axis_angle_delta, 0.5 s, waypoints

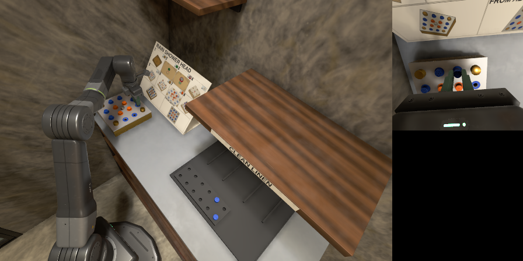R 625 358 78, 8 -1 -100, -15 -99 0, 19. Base. Camera 216 -278 803, 52 32 -79, 63 -77 10

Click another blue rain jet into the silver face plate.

position: 0.1 0.0 -0.9; gripper: 0.0
base: 0.0 0.0 0.0
